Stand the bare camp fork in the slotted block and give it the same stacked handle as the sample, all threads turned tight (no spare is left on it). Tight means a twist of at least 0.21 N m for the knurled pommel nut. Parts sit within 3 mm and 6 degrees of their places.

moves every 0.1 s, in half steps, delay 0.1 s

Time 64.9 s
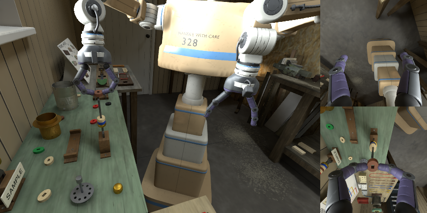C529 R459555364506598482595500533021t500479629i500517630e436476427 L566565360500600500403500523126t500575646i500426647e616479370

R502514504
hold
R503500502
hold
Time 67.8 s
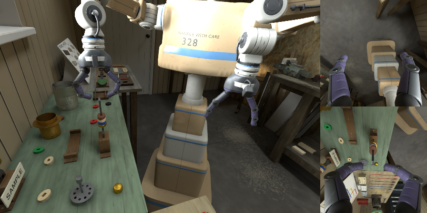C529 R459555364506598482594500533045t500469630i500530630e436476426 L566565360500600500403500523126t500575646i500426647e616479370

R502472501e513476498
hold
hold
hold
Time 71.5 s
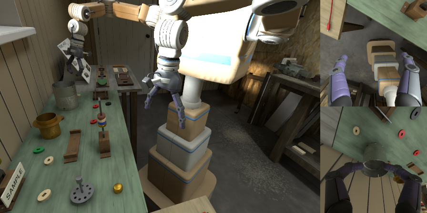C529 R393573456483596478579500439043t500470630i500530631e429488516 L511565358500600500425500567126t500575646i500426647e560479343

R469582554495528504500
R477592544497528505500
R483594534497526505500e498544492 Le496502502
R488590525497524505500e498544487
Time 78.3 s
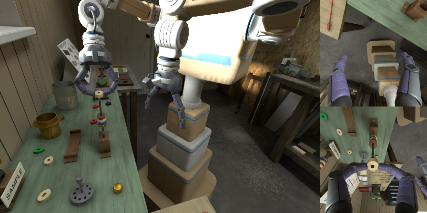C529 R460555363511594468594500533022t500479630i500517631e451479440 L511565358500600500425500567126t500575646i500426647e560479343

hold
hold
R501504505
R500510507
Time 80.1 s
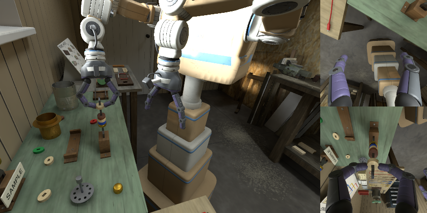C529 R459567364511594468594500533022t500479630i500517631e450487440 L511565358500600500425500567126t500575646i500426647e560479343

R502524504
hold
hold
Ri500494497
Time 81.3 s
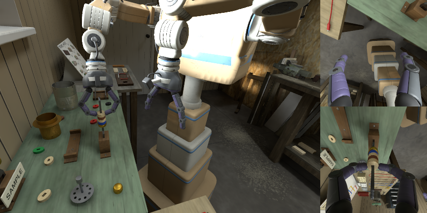C529 R459574364511594467594500533023t500478630i500517631e449491440 L511565358500600500425500567126t500575646i500426647e560479343

R501478503500504500500t500488501i500513500
R502458504502510501500t500493501i500510500
R503432502502516501500t500498500
R501416505502520501500t500502499
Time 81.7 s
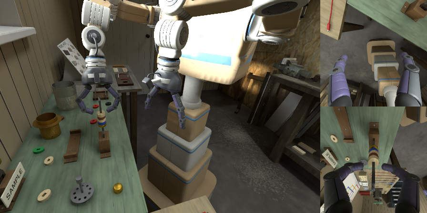C529 R459570364510594467595500530043t500468631i500527631e449489440 L511565358500600500425500567126t500575646i500426647e560479343

R493428517500526500500
R485462530500530500500
R473508547501532498500
R466548559501530498500
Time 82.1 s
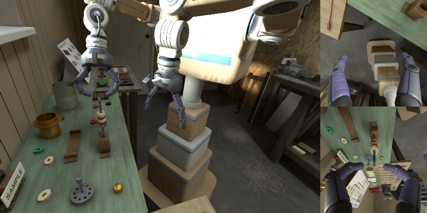C529 R458557365505594465599500515043t500470630i500529631e447481444 L511565358500600500425500567126t500575646i500426647e560479343

R462572566500530500500e457540542
R461578568502532501500e462544543
R461578568502532501500e467548541
R462578566500530500500e472548541
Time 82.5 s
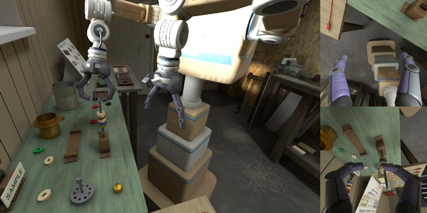C529 R449570379496594466599500489043t500470630i500530631e438488453 L511565358500600500425500567126t500575646i500426647e560479343

R462576566500530500500
R462576566500530500500
R462580566500532500500
R464580562500530500500
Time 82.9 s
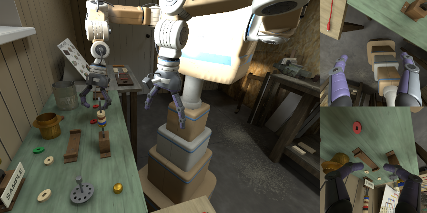C529 R440587393489594468595500467043t500470630i500530631e432498462 L511565358500600500425500567126t500575646i500426647e560479343

R467578553499526502500
R474572545499522502500
R485556530500516500500
R494534515500510500500
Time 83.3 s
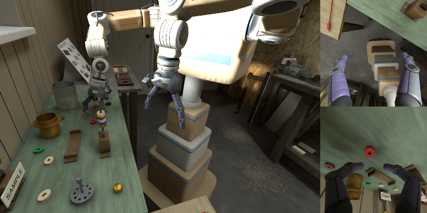C529 R433604404483594470586500449043t500470630i500530631e430509470 L511565358500600500425500567126t500575646i500426647e560479343

R500516504
hold
hold
hold
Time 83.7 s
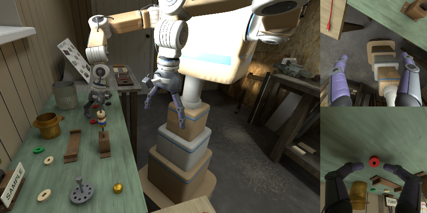C529 R432609406482594471584500446043t500470630i500530631e431513470 L511565358500600500425500567126t500575646i500426647e560479343

hold
hold
R504494498
hold
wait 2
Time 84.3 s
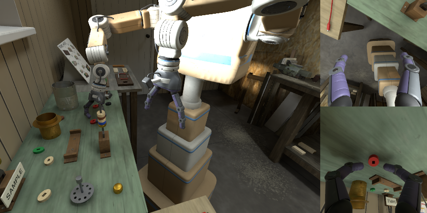C529 R432609406482594471584500446043t500470630i500530631e431512470 L511565358500600500425500567126t500575646i500426647e560479343

R502508501t500513500i500488500e503502490
R502516501
R503516499t500511500i500488500
R503510499t500506500i500495500
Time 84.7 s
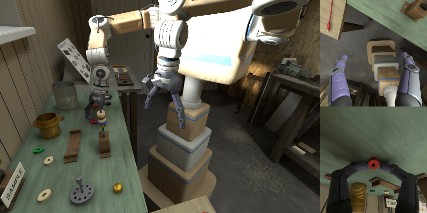C529 R432611406482594471584500446023t500481630i500520631e431513469 L511565358500600500425500567126t500575646i500426647e560479344

R503506502t500494500i500498499
Rt500496498i500494496
Rt500499497i500491495
Rt500503498i500493497
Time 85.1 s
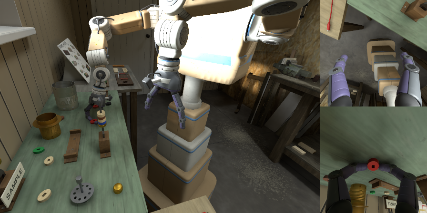C529 R432612405482594471584500446023t500478629i500518629e432514469 L511565358500600500425500567126t500575646i500426647e560479344

Rt500506499i500493499
hold
Ri500493498
Ri500492497
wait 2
R506484497500494500500
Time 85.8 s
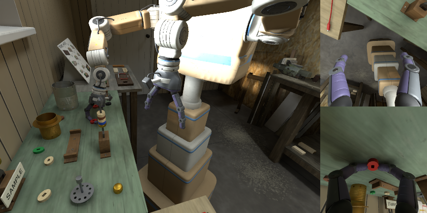C529 R432612406482594471584500446021t500479629i500516630e432514469 L511565358500600500425500567126t500575646i500426647e560479344

R509464492500490500500
R512438484499484502500
R514420480499478502500
R516406477500472500500
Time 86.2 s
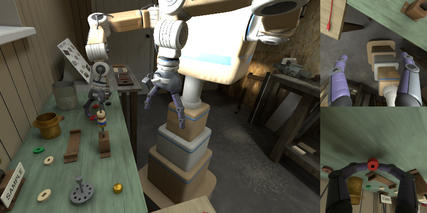C529 R433604403484594469589500454021t500479629i500517630e431510469 L511565358500600500425500567126t500575646i500426647e560479344

R518400476501470498500e498438492
R518398476503470499500e499432490
R519398474502470501500
R525404468500470500500
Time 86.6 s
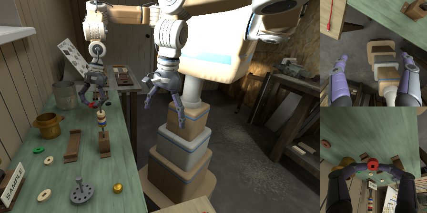C529 R437584398491594467596500474021t500479629i500517630e429497469 L511565358500600500425500567126t500575646i500426647e560479344

R528406459500468500500
R536418449501468498500
R542426439501468498500
R547436430500466500500
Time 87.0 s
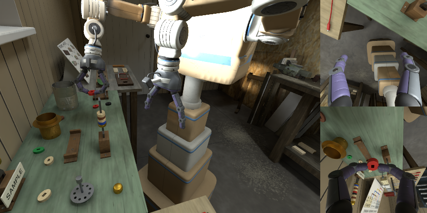C529 R443565389499594466600500496021t500479629i500516630e432487465 L511565358500600500425500567126t500575646i500426647e560479344

R550448425500468500500
R554456422500468500500
R553460424499470502500
R546472436499474502500
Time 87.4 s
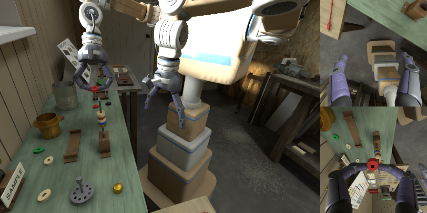C529 R453555373507594467598500520021t500479629i500516630e441480451 L511565358500600500425500567126t500575646i500426647e560479344

R538484446497478501500
R521502471498488499500
R509510492500494500500
R502508501
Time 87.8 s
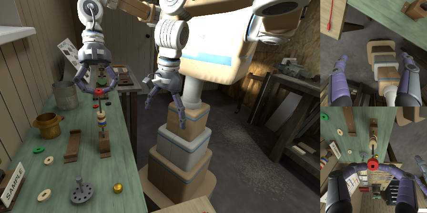C529 R460554363511594468594500533021t500479629i500516630e451479440 L511565358500600500425500567126t500575646i500426647e560479344

hold
hold
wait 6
R501498505
hold
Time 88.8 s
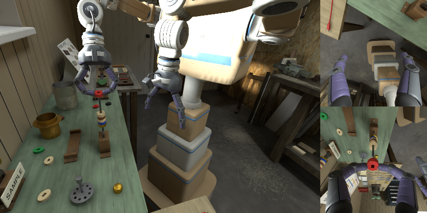C529 R460555363511594468594500534021t500479629i500516630e451480440 L511565358500600500425500567126t500575646i500426647e560479343

R501498505
hold
hold
R502504504500502500500
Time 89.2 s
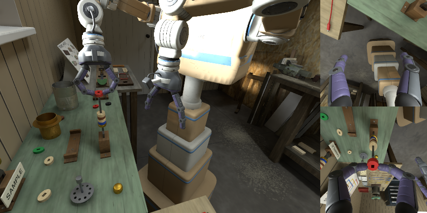C529 R460555363511594468594500534021t500479629i500516630e451480440 L511565358500600500425500567126t500575646i500426647e560479343

R501510505
R500514504e497508501
R501514503e501504498
hold
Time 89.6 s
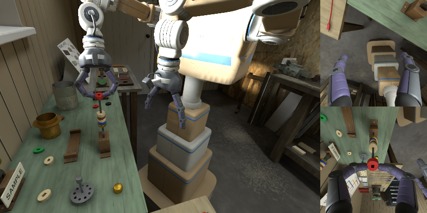C529 R459557363511594468595500533021t500479629i500516630e450481440 L511565358500600500425500567126t500575646i500426647e560479343

R502500504
hold
hold
R501510503
R502524501
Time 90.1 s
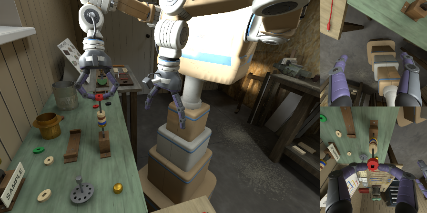C529 R459558364511594468594500533021t500479629i500516630e450481440 L511565358500600500425500567126t500575646i500426647e560479343

R503542502
R502552504
R501546503
R501532503
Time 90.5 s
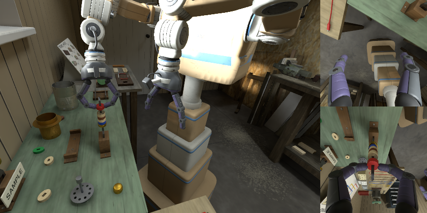C529 R459568364511594468594500533021t500479629i500516630e450486439 L511565358500600500425500567126t500575646i500426647e560479343

R502516504
hold
hold
hold
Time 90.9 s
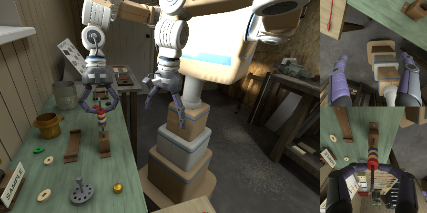C529 R459571363511594468594500533021t500479629i500516630e450489439 L511565358500600500425500567126t500575646i500426647e560479343

R501498503t500503499i500496499
Rt500500501i500499500
R501498503502500501500t500498500i500502500
R502494504t500496500i500504500
R502480504500498500500t500490500i500512500
R501458503498494499500t500488502i500515500
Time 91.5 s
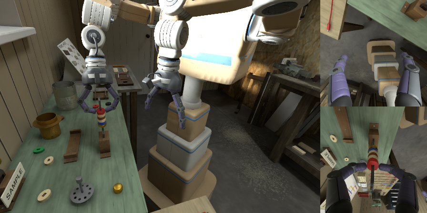C529 R459571364511594469594500533027t500476630i500520630e450489439 L511565358500600500425500567126t500575646i500426647e560479343

R501428505500490500500t500493500i500511500
R500412516502484501500t500498500i500505500
R491442548503480502500
R481490581507476504500
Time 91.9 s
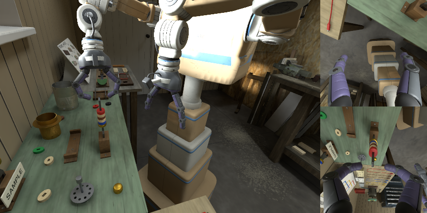C529 R459557366513594470591501541048t500467630i500532630e450481441 L511565358500600500425500567126t500575646i500426647e560479343

R477528597508478502500
R476546599508480502500
R478554598507480504500
R478554598507480504500e465514554
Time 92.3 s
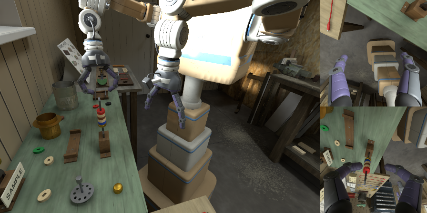C529 R454563385515596477584501555048t500467630i500532630e440480453 L511565358500600500425500567126t500575646i500426647e560479343

R479552596507480504500e471512550
R478552598507480504500e472518553
R478552598507480504500e475522552
R477552597507480504500e476526553
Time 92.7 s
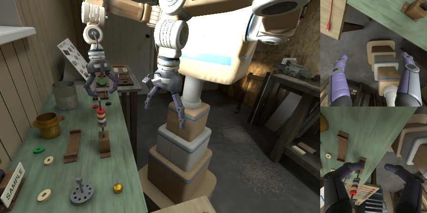C529 R449575406514597483575501567048t500467630i500532630e432483466 L511565358500600500425500567126t500575646i500426647e560479343

R478552595506482506500e482526552
R478552595506482506500
R479552594506480506500
R480550592506480506500
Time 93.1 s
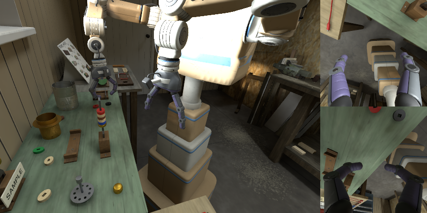C529 R443587426513599489564500576048t500467630i500532630e427488479 L511565358500600500425500567126t500575646i500426647e560480344

R481554593505482507500e490540559
R481556590505482507500e495554562
R482562580503484506500
R487562564504486505500
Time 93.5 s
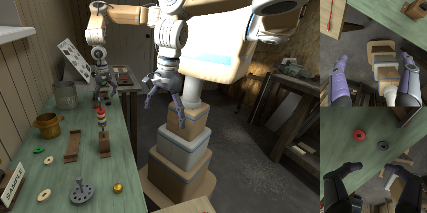C529 R438600446510599494553500585048t500467630i500532630e425497492 L511565358500600500425500567126t500575646i500426647e560479343

R492548539502490504500
R498534520501494503500e503530511
R499516509
hold
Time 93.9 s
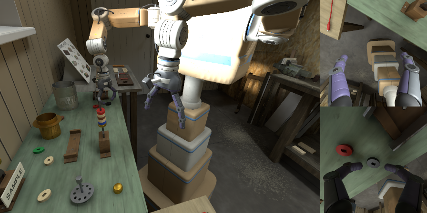C529 R436610454508600496547500588048t500467630i500532630e426504497 L511565358500600500425500567126t500575646i500426647e560479343

R503496499
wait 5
R504496498
hold
hold
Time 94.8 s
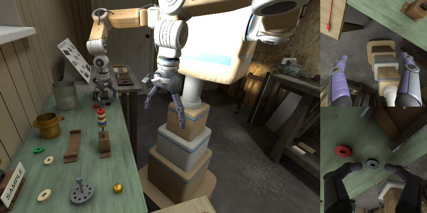C529 R436610453508600496548500588048t500467630i500532630e426505498 L511565358500600500425500567126t500575646i500426647e560479343

hold
R504504498t500511499i500488500
R504512498
R504512498t500511500i500488500
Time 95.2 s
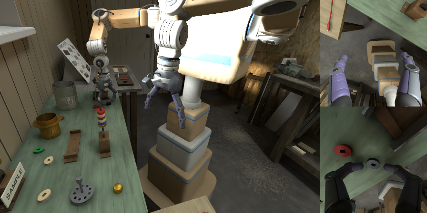C529 R436611453508600496548500588037t500473630i500527631e426505497 L511565358500600500425500567126t500575646i500426647e560479343

R503508499t500499500i500499500
R503504502t500500499i500497498
R503502502t500503498i500493496
Rt500505498
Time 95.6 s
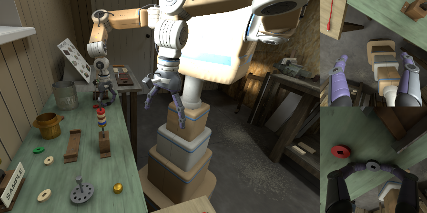C529 R437613453508600496547500588029t500476629i500522630e426506496 L511565358500600500425500567126t500575646i500426647e560479343

Rt500506498i500492497
Ri500492498
hold
Rt500506499
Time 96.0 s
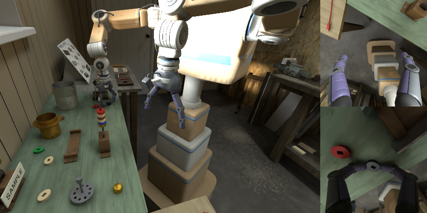C529 R437613453508600496548500588027t500477629i500521629e426506496 L511565358500600500425500567126t500575646i500426647e560479343

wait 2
R502480501
R502460501
R503432499
R504410500
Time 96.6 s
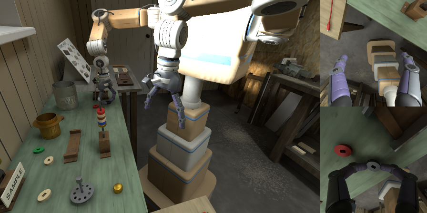C529 R436609453508600495548500588027t500478630i500521630e426504498 L511565358500600500425500567126t500575646i500426647e560479343

R504398500
R503392499
R503392499
R503388499e505444512
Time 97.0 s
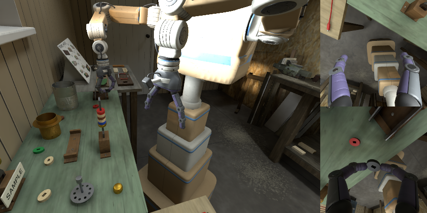C529 R437589453507600495548501588027t500478630i500521630e426495504 L511565358500600500425500567126t500575646i500426647e560479343

R504390500e509432505
R504390500e512426502
R504394500503498499500e516426500
R504402500e518434501
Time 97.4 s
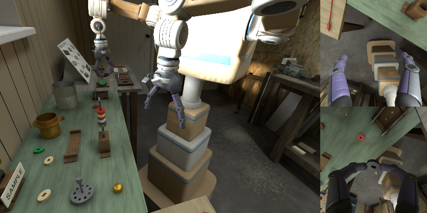C529 R437566453507600495548501588027t500478630i500521630e428482507 L511565358500600500425500567126t500575646i500426647e560479343

R503422499e516448496
R503444499e514460496
R503470499e507476495
hold
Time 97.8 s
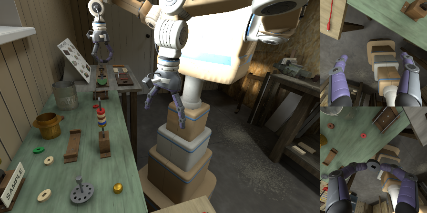C529 R437550453507600495547501588027t500478630i500521630e432471508 L511565358500600500425500567126t500575646i500426647e560479343

hold
hold
B501500503
B504499513
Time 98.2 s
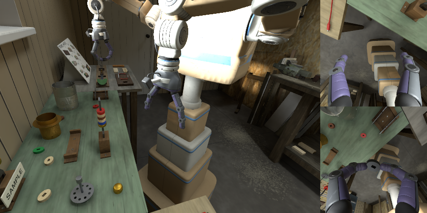C529 R437549453508600496547500588027t500478630i500521630e432470508 L511565358500600500425500567126t500575646i500426647e560479343

B509498529
B513498544
B516498556
B519498564
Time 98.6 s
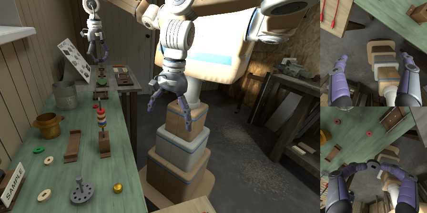C529 R434549442508600496540500592027t500478630i500521630e425470496 L516565353500600500420500560126t500575646i500426647e565479342

B521497570
B522497573
B521497572
B519498566
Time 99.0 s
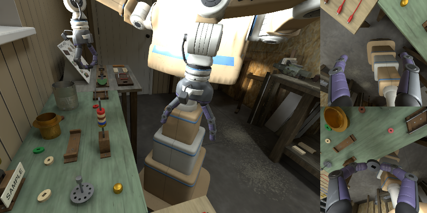C529 R432549412509600498521500598027t500478630i500521630e412469464 L530565341500600500410500543126t500575646i500426647e581479341

B517498558
B513498544
B509498530
B505499515
